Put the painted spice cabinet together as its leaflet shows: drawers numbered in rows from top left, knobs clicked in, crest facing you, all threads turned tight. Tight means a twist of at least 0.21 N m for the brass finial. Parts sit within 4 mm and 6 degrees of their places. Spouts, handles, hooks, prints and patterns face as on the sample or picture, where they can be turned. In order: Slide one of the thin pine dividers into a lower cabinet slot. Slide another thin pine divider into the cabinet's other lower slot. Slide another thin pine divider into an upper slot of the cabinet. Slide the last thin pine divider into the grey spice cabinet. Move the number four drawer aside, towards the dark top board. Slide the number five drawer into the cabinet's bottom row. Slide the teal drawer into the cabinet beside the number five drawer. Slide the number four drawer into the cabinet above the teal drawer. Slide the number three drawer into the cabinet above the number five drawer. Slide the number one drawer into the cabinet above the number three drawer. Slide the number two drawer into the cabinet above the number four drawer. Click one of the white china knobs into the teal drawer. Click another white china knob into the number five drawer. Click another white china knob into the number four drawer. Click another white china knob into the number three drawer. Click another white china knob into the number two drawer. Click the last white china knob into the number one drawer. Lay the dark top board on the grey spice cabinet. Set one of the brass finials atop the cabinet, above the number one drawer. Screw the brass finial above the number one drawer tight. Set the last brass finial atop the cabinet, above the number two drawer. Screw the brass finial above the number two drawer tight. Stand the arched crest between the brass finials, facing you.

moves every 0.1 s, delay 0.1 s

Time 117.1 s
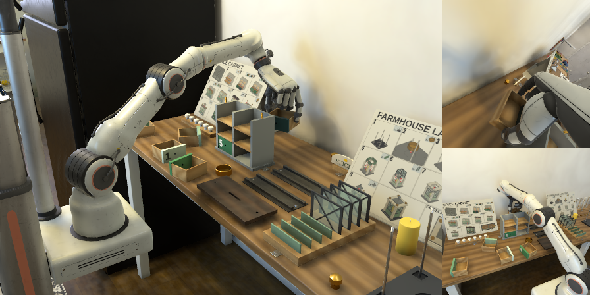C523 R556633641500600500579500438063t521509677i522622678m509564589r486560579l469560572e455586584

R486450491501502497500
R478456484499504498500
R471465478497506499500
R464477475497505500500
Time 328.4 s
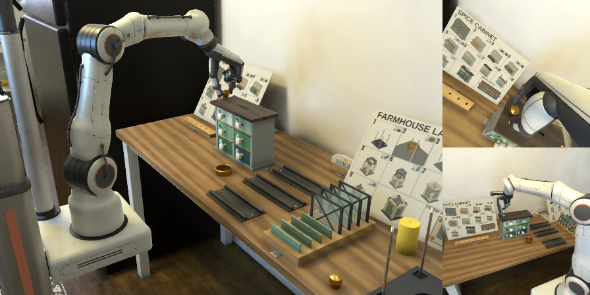C523 R503616658500600500585500553015t513541676i530592678m509563599r486558588l469557579e417552552

Rt492510500i507491500
Rt502512499i498489498
Rt510514498i493486496
Rt511513498i493487496
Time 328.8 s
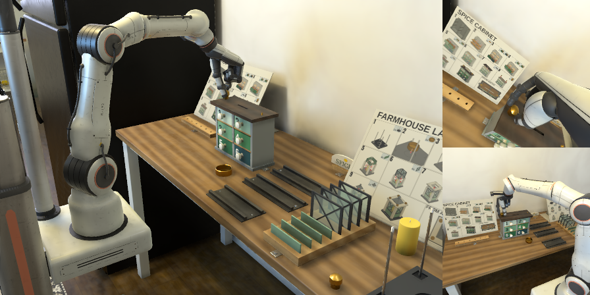C523 R503616658500600500585500553000t503552676i539581678m509563599r486558588l469557579e417552552

Rt513508499i495491497
Rt513508499i494491497
Rt514508498i494491496
Rt514510497i493491495
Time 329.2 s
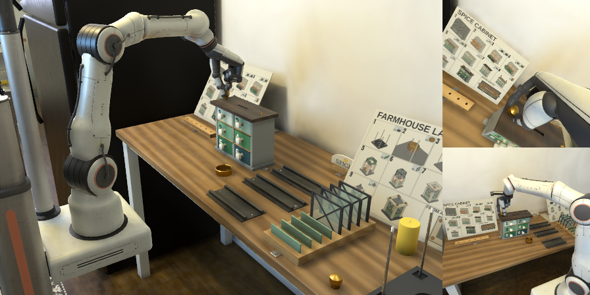C523 R503616658500600500585500553002t506549677i536582679m509563599r486558588l469557579e417552552

Rt515511496i493490495
Rt515512496i493489495
Rt514513496i493488496
Rt512515496
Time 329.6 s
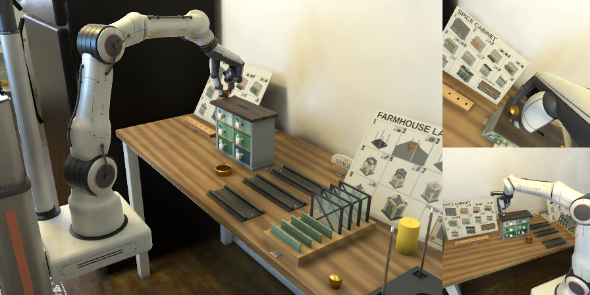C523 R503616658500600500585500553009t515545676i528588678m509563599r486558588l469557579e417552552

Ri498486496
Rt503498500i498502500
Rt501495500i499505500
Rt498496499i501504499
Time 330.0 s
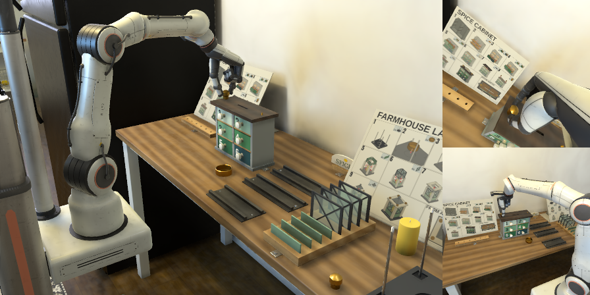C523 R503616658500600500585500553013t521543677i522591679m509563599r486558588l469557579e417552552

Rt492499499i508501499
Rt485504500i514496500
Rt483508500i516492500
Rt489509500i511491500
